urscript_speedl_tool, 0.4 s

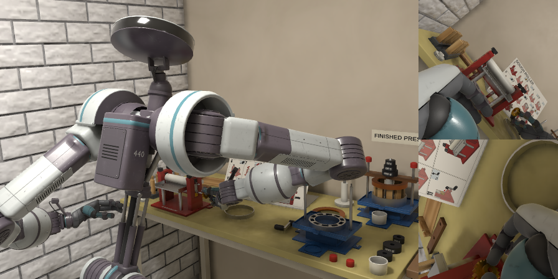R -41 588 1656, -73 3 69, 46 76 45, 4, tips 24 40 133, 27 74 135, 9 56 79. L -408 592 1528, 97 4 -23, -23 3 -97, 60, tips 21 -18 153, 30 -98 155, 6 -98 155. Base. Camera 675, -1 20 98, 100 5 0

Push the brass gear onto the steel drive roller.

speedl(in_tool([0.000, 0.000, 0.013, 0.01, 0.00, 0.00]), a=5) # right
rq_move(255) # right
set_thumb([0.000, 0.000, 0.000]) # right
set_index([0.000, 0.000, 0.000]) # right
set_middle([0.000, 0.000, 0.000]) # right
speedl(in_tool([0.000, 0.000, 0.000, 0.00, 0.00, 0.00]), a=5) # left
rq_move(127) # left
set_thumb([0.000, 0.000, 0.000]) # left
set_index([0.000, 0.000, 0.000]) # left
set_middle([0.000, 0.000, 0.000]) # left
set_base([0.000, 0.000, 0.000])
